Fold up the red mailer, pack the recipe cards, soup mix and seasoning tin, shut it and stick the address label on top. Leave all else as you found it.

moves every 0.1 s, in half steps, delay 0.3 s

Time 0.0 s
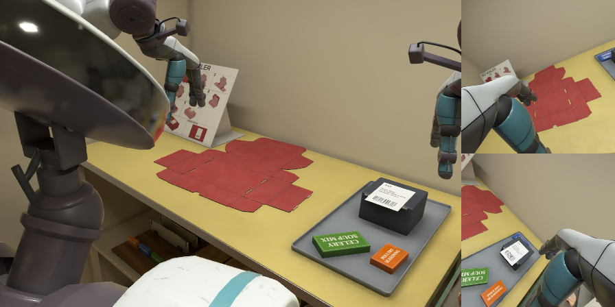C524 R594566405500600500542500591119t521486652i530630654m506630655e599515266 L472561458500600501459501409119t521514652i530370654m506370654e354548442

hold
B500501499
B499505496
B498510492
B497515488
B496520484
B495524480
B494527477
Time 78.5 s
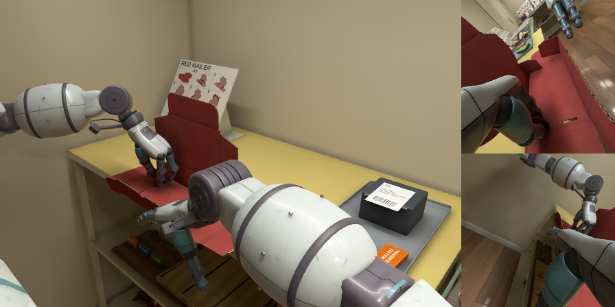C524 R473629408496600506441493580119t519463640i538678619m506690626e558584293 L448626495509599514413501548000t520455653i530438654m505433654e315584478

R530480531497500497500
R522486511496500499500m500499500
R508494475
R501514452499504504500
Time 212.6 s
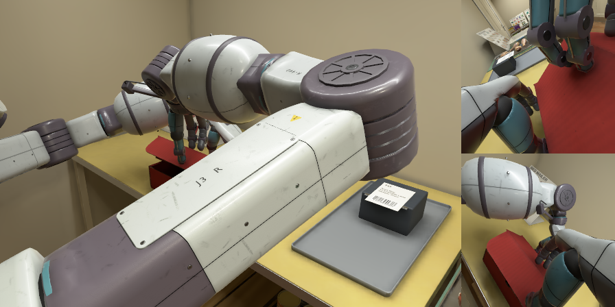C524 R474593471504599510531489594062t521516653i530599655m506599654e535532350 L495620500496600495420500560062t520483653i530401655m506401655e379595485

R515530513509500497500
R513528513508500496500t499503500 Lt501501500
R510528509507500498500 Lt502501500
R506528502t499505500e507516498
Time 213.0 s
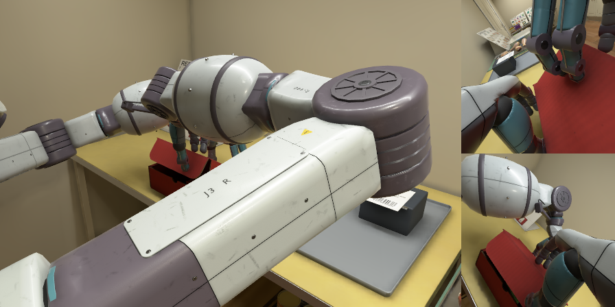C524 R477598474506598519530480593064t522514653i530599655m506599654e538537349 L495620500496600495420500560062t520483653i530401655m506401655e378595485

R501528498t500504500i500499500e504510499
R498526499496500501500t500507500i500496500m500498500
R498526499486500504500
R499526502479500506500 Li501499500
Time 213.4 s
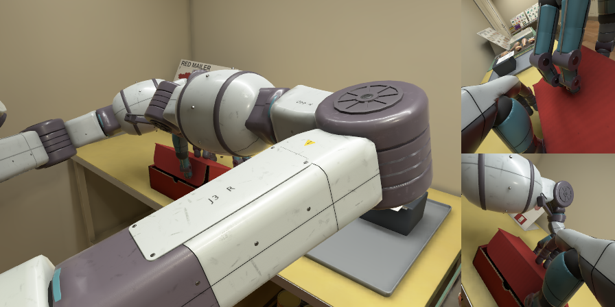C524 R477603474507597522530477593066t522513653i529600655m506599654e539540349 L495620500496600494420500560062t521484653i530401655m506401655e379595485

R499530502477500507500 L500502500
Lt503499501
R498534499486498504500
Lt504499500
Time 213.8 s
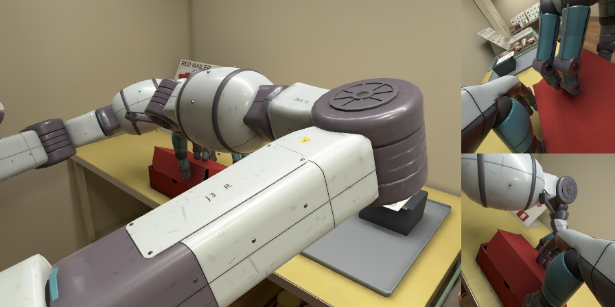C524 R476603473504599515531485594065t522515654i529602655m505600654e538539350 L495620499496600495420500560062t520484653i529401655m506401655e379595485

hold
R498532499i501492500
R498522499492498499500
R498512499494498498500e497496503
R499502497499498497500e499492497
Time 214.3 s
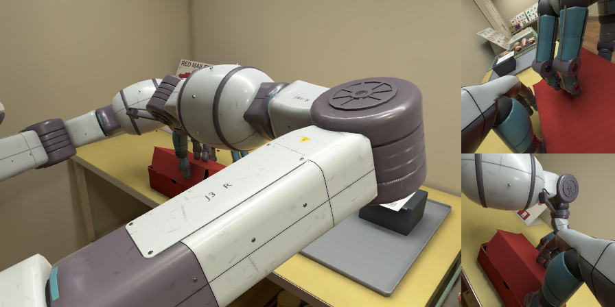C524 R476603473503599514531486594065t522516654i529602655m505600654e538539350 L495620499496600495420500560062t521483653i530401655m506401655e379595485

R499494497505498497500e503492491 Lt503500500
R501490498512498496500
R506490502514500496500i500497500
R510498508509500497500i500499500 Li500499499
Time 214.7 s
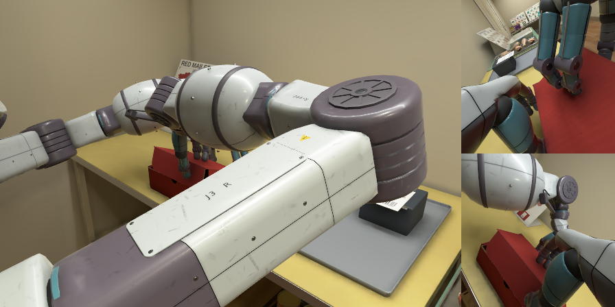C524 R476602473505598517530482594062t522516654i529599655m506598654e538538349 L495620500496600494420500560062t522483653i530401655m506401655e378595485

R513504511507500498500t499501500i500504500m500502500
R510506509
Rt498503499
Li500500501
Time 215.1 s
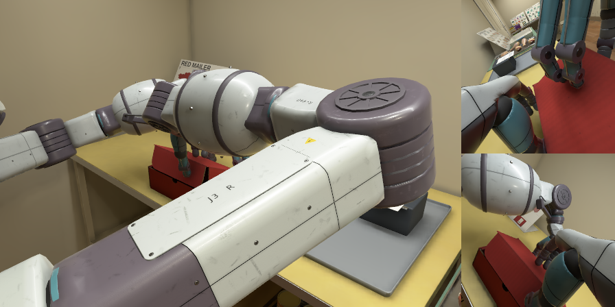C524 R477601474508597524530475592061t522515654i530595655m506598654e539540348 L495620500496600494420500560062t522483653i530401654m506401655e378595485

Rt498506499
Rt498506500
Rt497507500 Lt502499501
Rt497508500
R505506504498500499500
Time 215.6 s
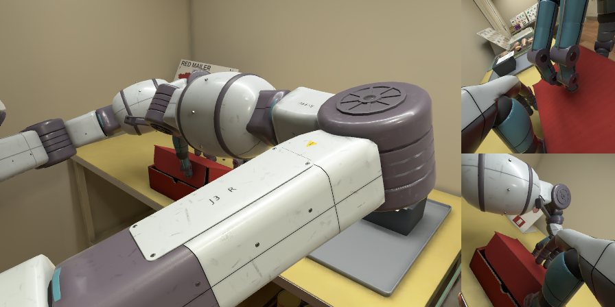C524 R477601474508597525530474592065t522513653i530599655m506599654e540540348 L495620500496600494420500560063t522484653i530400655m506401655e378595485

R506510506496500501500t497508500 Lt502499500i501501500
R506514506496498501500
R506516506496498501500t498507500 Lt501499500
R505518504495500503500 Li500502500
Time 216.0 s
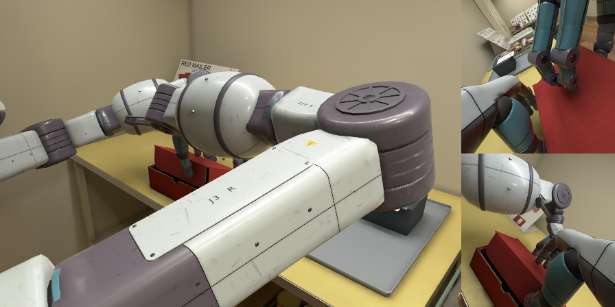C524 R477602475507597523530476592063t521516653i530599655m506599654e539540349 L495620500496600494420500560063t522484654i530400655m506401655e378595485

R505516504495500503500
R505512504t498507499
Li501501500
hold
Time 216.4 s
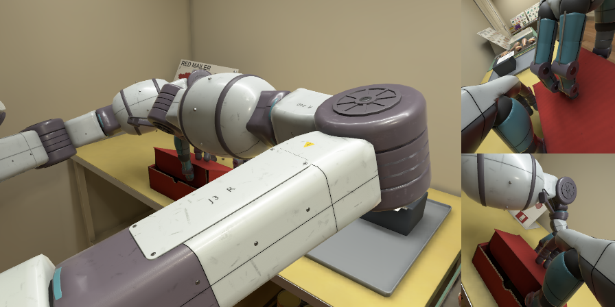C524 R478605475506598520530480593063t521516654i530600655m506599654e539541349 L495620500496600494420500560062t521484654i530401655m506401655e378595485

hold
Ri501498500 Lt502499500
Lt502499500
R502510501491500501500i501497500e491490510 Lt502499499
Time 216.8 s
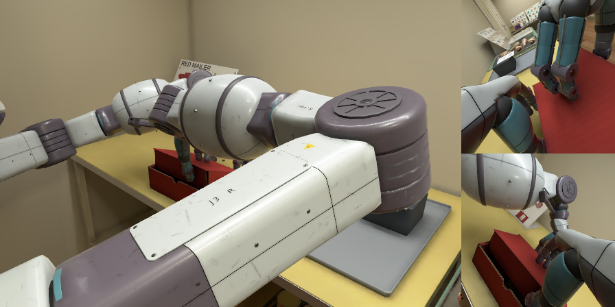C524 R478605475506598520530479593063t521516653i529600655m506599654e539542349 L495620499496600494420500560062t521484654i530401655m506401655e378595485

R498514499484500503500e487484513
R495516496482500504500
R494514494482500504500i500495500
R495512496486498504500t498508499
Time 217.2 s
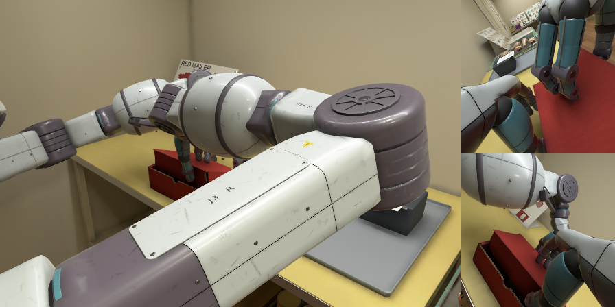C524 R477605475505599516530483594064t521516653i530601654m506600654e538540350 L495620499496600494420500560062t521483653i530401655m506401655e378595485

Ri500492500m501496500
R498508499i501490500
Rt498510499m501495500
R499508497i501489500m501495500 Lt501500501
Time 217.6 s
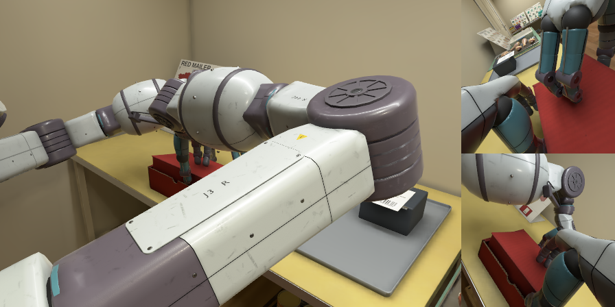C524 R476606473503599510531489595068t522515653i529604655m505602654e537539351 L495620499496600494420500560061t522483653i530401655m506401655e378595485

R493506489493498502500t498511500i501489500m500495500
R488504479
R484500473i500491499 Lt501500500
R482500473t499503499m500502500
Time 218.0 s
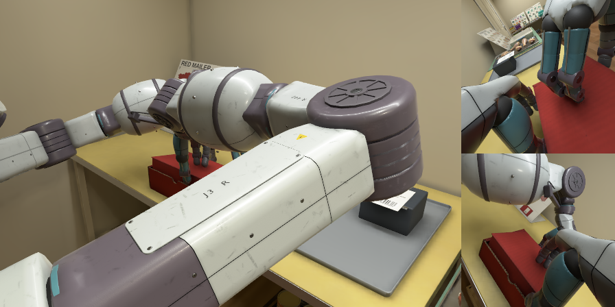C524 R475607472502600509530491595058t521520653i530599655m506598655e537539351 L495620500496600494420500560062t522483653i530401655m506401655e378595485

R482504479494500500500t501495500e496488501 Lt499500500i499500500
R489506490t501492500i500498500
Ri499500500
Rt501496500i500501500 L500500500
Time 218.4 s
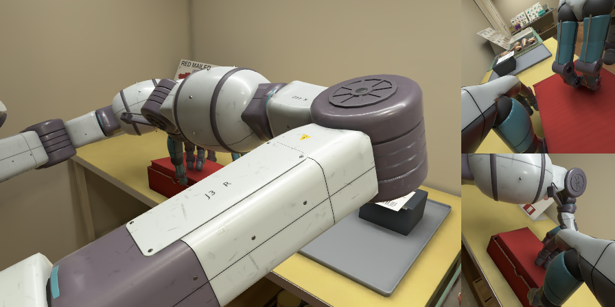C524 R472606467502600507530492595051t520524653i530593654m506598655e537538350 L495620499496600495420500560061t522483653i530401655m506401655e378595485

Ri500503500
R498502499i500504500
R491506495497500501500i500504500
R487512494495498503500i500504500 L501500503
R487518494
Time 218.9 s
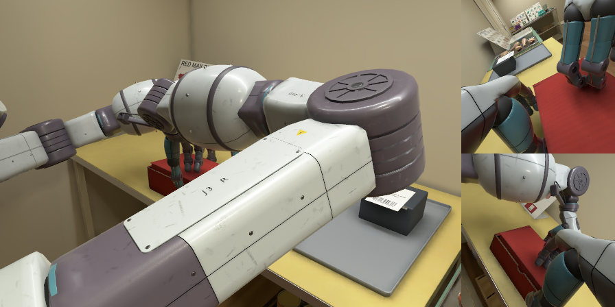C524 R472607467502600506530493595058t521517653i530594654m506599655e537537351 L495620499496600495420500560062t522483653i529401655m506401655e378595485

R489520494497500501500i500502501
R492520493i500501500
R496516494
Ri500499500
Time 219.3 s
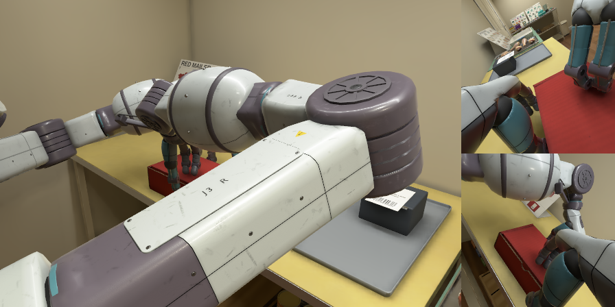C524 R469609465501600504530496595061t521517653i530599654m506599655e537539352 L495620500496600495420500560062t522483653i529401655m506401655e378595485

hold
R500510500 L500502500
hold
R503500499m500497500 L504492506
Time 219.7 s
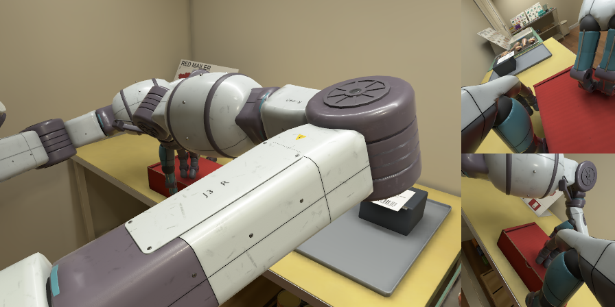C524 R468611465502600505530495595062t521517653i530599655m506601654e537539352 L495620499496600495420500560062t522483653i529401655m506401655e378595485

R506480494e499482489 L511474516
R511460491m500497500 L515458520
R512448489m500500501 L504450512
R507460492m500501500 L498458506
L497478503
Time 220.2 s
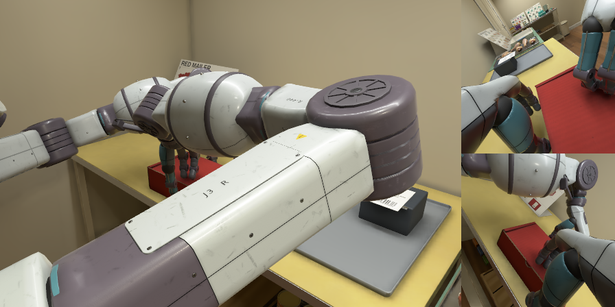C524 R469608464501600504530496595061t521517653i530599655m506598654e537536350 L496616502496600494420500560062t522483653i529401655m506401655e382592485

hold
R501502503
hold
Rt500499500i500501500
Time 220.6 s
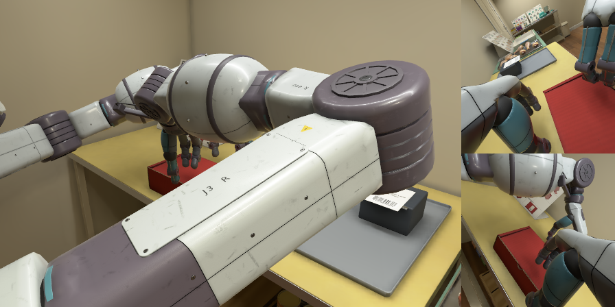C524 R470602463501600504530496595061t521517653i530599655m506599654e538534348 L496609503496600495420500560062t522483653i529401655m506401655e383589485

Rt500493501i498508501m500488495
Rt500483501i496516501m501469479
Rt500477500i493524499m502460456
Rt501477498i494522497m502469451
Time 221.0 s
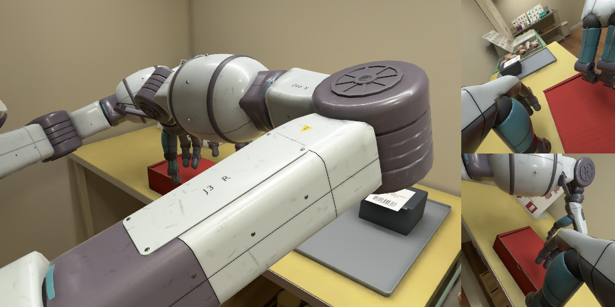C524 R470601463501600504530496595063t521516653i529601655m506596653e538534348 L496609503496600495420500560062t522483653i529401655m506401655e383589485

Rt500484498m502486463
hold
Rm500499493
Rm500500497
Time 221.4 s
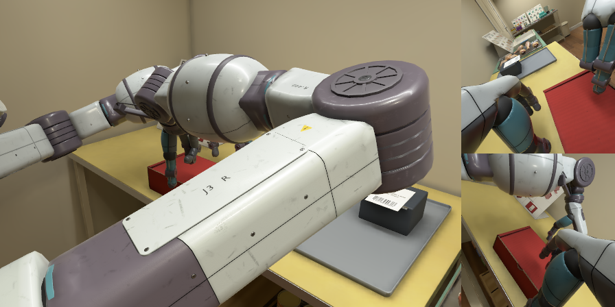C524 R470602463501600504530496595079t522491653i522626654m508556605e538534348 L496609503496600495420500560062t522483653i529401655m506401655e383589485

hold
hold
hold
hold
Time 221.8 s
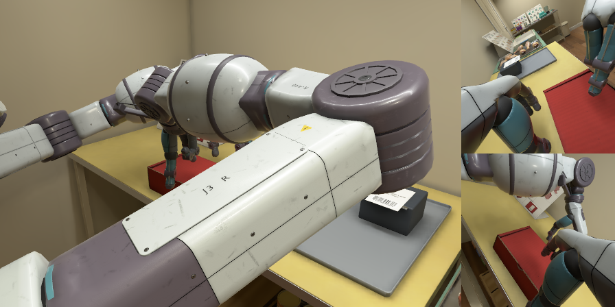C524 R470602463501600504530496595085t521486652i522629653m508554593e538534348 L496609503496600495420500560062t522483653i529401655m506401655e383589485

hold
hold
hold
hold
hold
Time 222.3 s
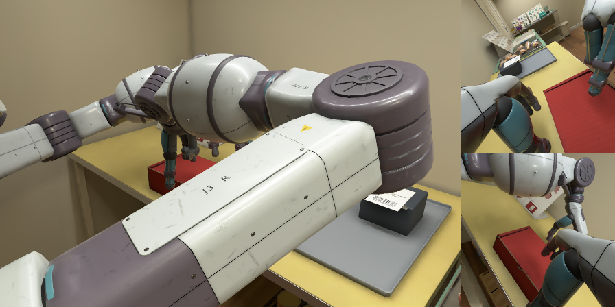C524 R470602463501600504530496595085t521486652i522629653m508554593e538534348 L496609503496600495420500560062t522483653i529401655m506401655e383589485

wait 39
R515478492503502499500t500505502i499495502 L489474509
R533458484505504497500t500510502i499490502e508476463 L475450519
R559460469510508495500t500512501i500487501e520480439 L455444521501500503500
R577476458513510492500t500512500i500492500e532498424 L439458518504500508500
R589486454516512490500t500510500i500494499e535506415 L428474520503500509500
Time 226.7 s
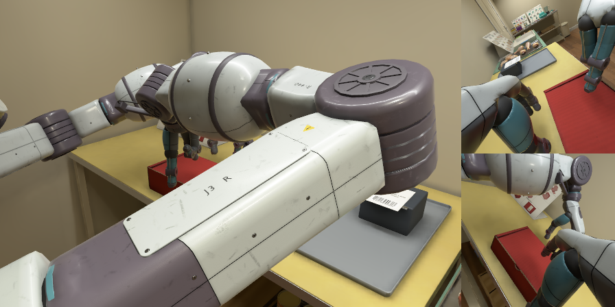C524 R475596461502600506532493595073t521493653i521620656m508554593e539532344 L492603506496600494420500560062t522483653i529401655m506401655e382587486

R591488454514512490500t500510500i500494499e530508417 L424490519503500509500
R590486456513514492500t500511500i500491500e528510415 L420492520505500510500
R588484457513514492500t500511500i500490500e526514416 L418490517505500510500
R590486458516512490500t500511500i500489500e523518417 L419490515503500509500e444484505
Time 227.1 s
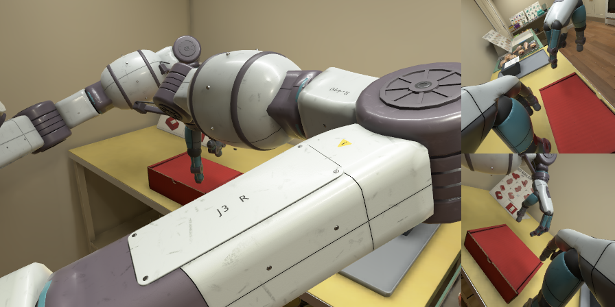C524 R495593451510598517539480590055t521506653i521610655m508554593e546533326 L476598510490599498420493560062t522483653i529401655m506401655e372584487

R594490459514512490500t500510500i500489500e520524420 L423492517503500511500
R595492462513512492500t500509500i500489500e515522423 L431492517503500509500
R595496466513512492500t500509500i501489500e513528429 L443496513503500509500
R596498471513512492500t500508500i500495500e511532434 L466498508
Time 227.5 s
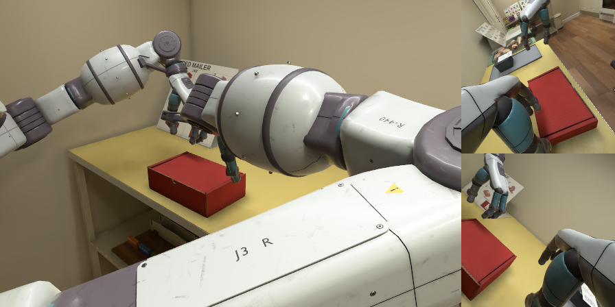C524 R513590444517595526545469584038t521518653i521599655m508554593e551537308 L461596513484599501421486559062t522483653i529401655m506401655e359581488

R597502473511510491500t500502500i501495500e510534438
R601504476511510493500t500503500e507530439
R600506478513510494500t500502499i500495499e506534443
R597506480513510492500t501511498i501488498m500500497e504532451
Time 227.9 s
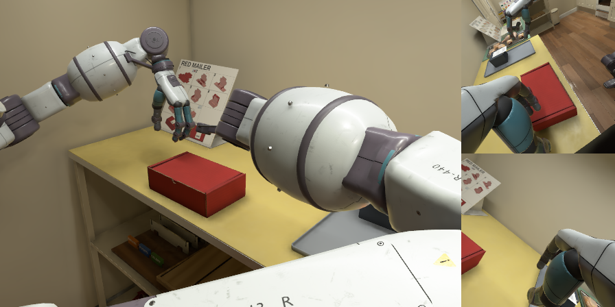C524 R534589437525591533550459576024t521527653i522590655m509554593e554543293 L452595514480598502421483559062t522483653i529401655m506401655e354580488

R599504480511510491500t500501500i499500500m500501500e502530454
R599504480511510493500t500504500i500496500m500500499e502530456
R597508480513510494500t499496501i499506501m500500502e501530458
R593516480513510494500
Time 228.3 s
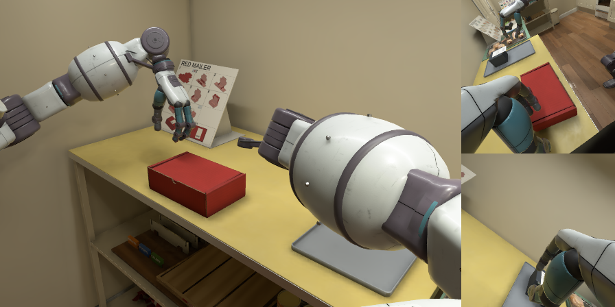C524 R556590433532587538553450569014t522533652i523581654m509554591e555550282 L453595514480598502421482559062t522483653i529401655m506401655e355580488

R585528484511508493500
R556552495
R528570505503502499500t500499500e505534504
R515568511e506528515
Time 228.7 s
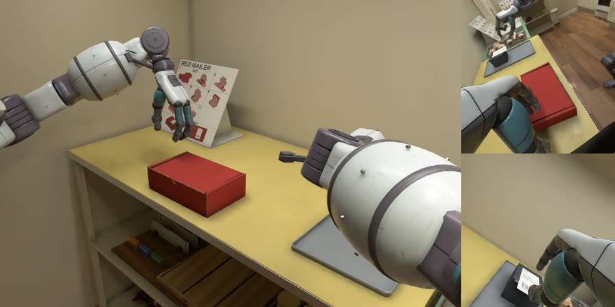C524 R576593429538582543555442561020t521530653i522586655m509554593e555557275 L453595514480598502421482559062t522483653i529401655m506401655e354580488

R512552515e505522516
R506530508e503514509
Re501502504
R498500499
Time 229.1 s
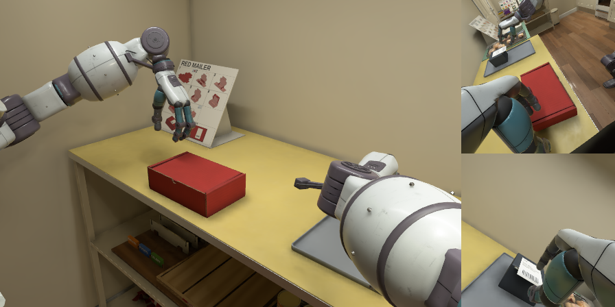C524 R581607431539581543555442560020t521529653i522587655m509554593e556564277 L453596514479598502421482559062t522483653i529401655m506401655e355580488

hold
hold
hold
hold
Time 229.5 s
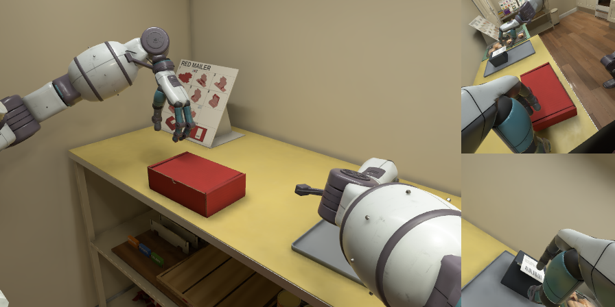C524 R582607432539581543555441560021t521529653i522587655m509554593e556564277 L453595514480598502421482559062t522483653i529401655m506401655e355580488

L499500502
hold
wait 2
R510504509
R518508521
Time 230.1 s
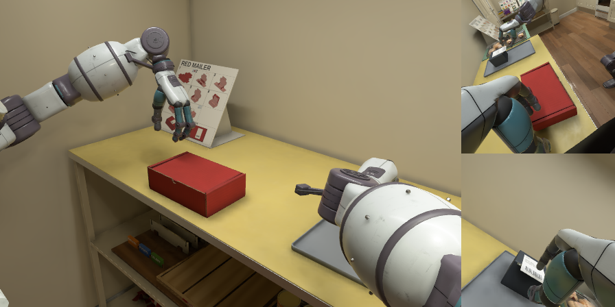C524 R582607432539581543555441560021t521529653i522587655m509554593e556564277 L453595515480598502421482559062t522483653i529401655m506401655e355580488

R522510524
R522510522
R513504513e501500515
R503500505e500494506
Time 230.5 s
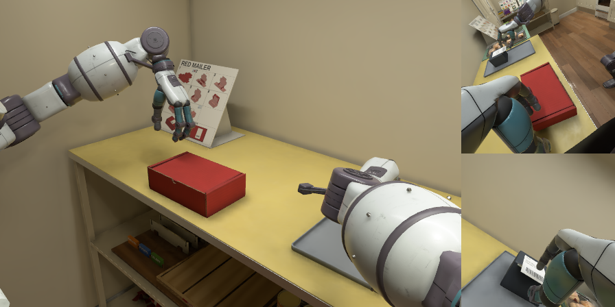C524 R585609436539581543555442560021t521529653i522587655m509554593e557565281 L453595515480598502421482559062t522483653i529401655m506401655e355580488

R500498500
hold
Rt500502500i500498500
Rt500505500i500495500
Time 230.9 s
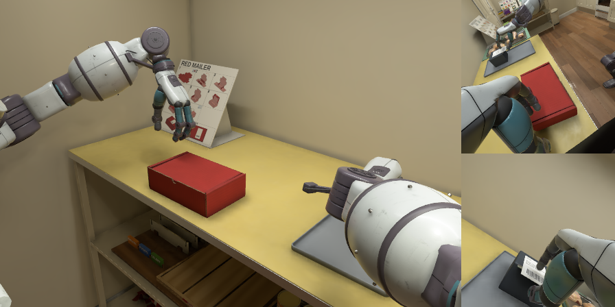C524 R586609437539581543555441560021t521529653i522587655m509554593e557564283 L453595515480598502421482559062t522483653i529401655m506401655e355580488

hold
Rt500504500i501495500
Rt500504500i501495500
Ri501495500
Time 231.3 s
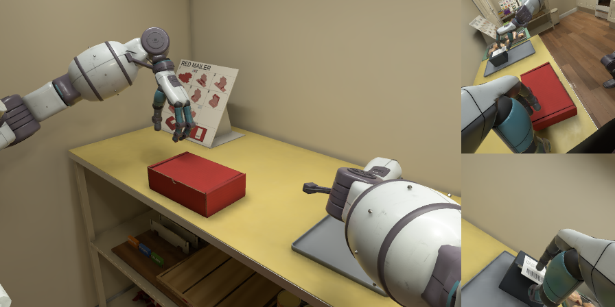C524 R586609437539581543555441560015t521533653i523583655m509554593e557564283 L453595515480598502421482559062t522483653i529401655m506401655e355580488

Rt500504500i500495500
Rt500504500i500495500
Rt500504500i500495500
Rt500504500i501495500
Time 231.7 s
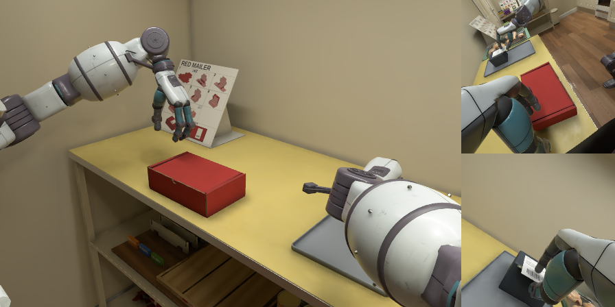C524 R586609437539581543555441560008t521537653i524577655m509554593e557564283 L453595515480598502421482559062t522483653i529401655m506401655e355580488

Rt500504500i501495500
Rt500504500i501495500
Rt500505500i500499500
Rt500503499i500496499m500500499
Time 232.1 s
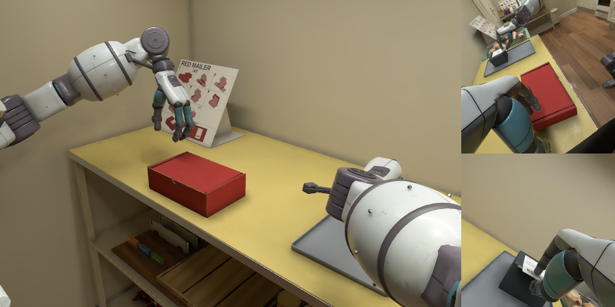C524 R586609437539581543555441560001t522541653i524572655m509554593e557564283 L453595515480598502421482559062t522483653i529401655m506401655e355580488

Rt500505498i501493497m500500497
Rt501507497i502489496m500499496
Rm500500496
Rt501508498m500500496
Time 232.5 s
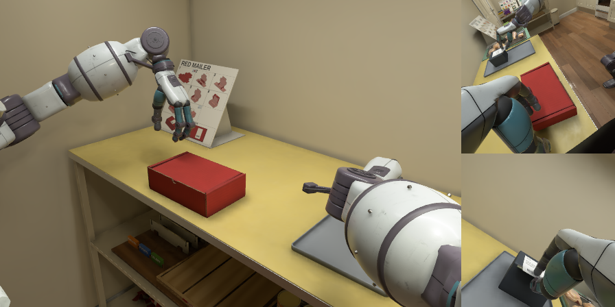C524 R586609437539581544555441560000t522544653i524570655m509554591e557564282 L453595515480598502421482559062t522483653i529401655m506401655e355580488

Rt500507498m500500496
Rm500500496
Rm500500496
R500500500m500500496
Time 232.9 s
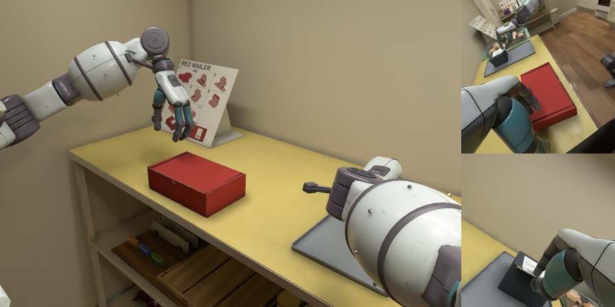C524 R586609437540581544555441560000t522546652i525569655m509554587e557564282 L453595515480598502421482559062t522483653i529401655m506401655e355580488

R500488500m500500496
R500474500t500505499i501490497m500500497
R499464502
R500458500m500501498
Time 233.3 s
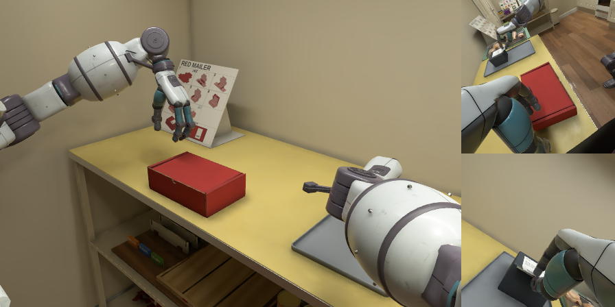C524 R587608437540581544555441560000t522547652i525568654m509554582e557564282 L453595515480598502421482559062t522483653i529401655m506401655e355580488

R501446503t501504499i501496499e498472499
R505436504t501505499m500502499e495464503
R504430506i501496499e495464503
R504430506t501506498i501495498e495466503
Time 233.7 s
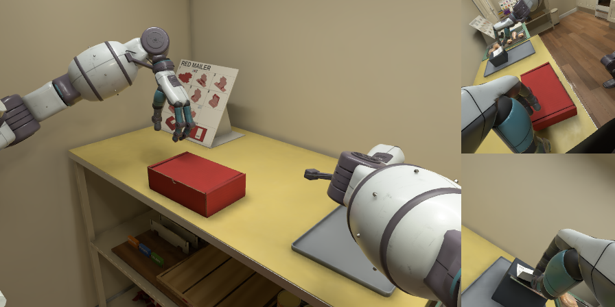C524 R587599437539581544555441560000t522547652i525564653m509555579e556560282 L453595515480598502421482559062t522483653i529401655m506401655e355580488

R504432506e494466504
R505440504e495472503
R503466503e497484503
R501488503
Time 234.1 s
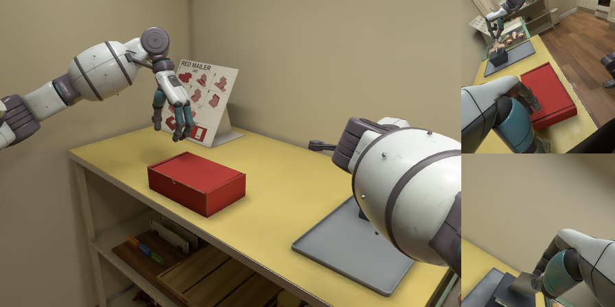C524 R588584438539581544555441560000t522548652i526564654m509556579e555552283 L453595515480598502421482559062t522483653i529401655m506401655e355580488

L500500500
hold
R493500502
R465500511503502499500
